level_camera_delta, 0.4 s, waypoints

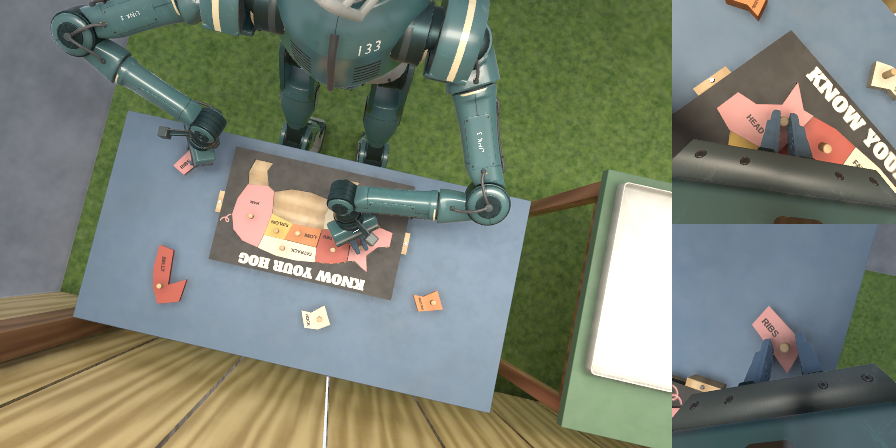R -364 1215 276, -43 90 -10, -25 -1 97, 32. L 69 1201 35, 23 83 -50, -91 0 -42, 12. Base. Camera 1245, 1 100 8, 100 -1 0

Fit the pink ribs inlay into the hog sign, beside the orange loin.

R500500501500500499475 L500502500500500500495 B500500500
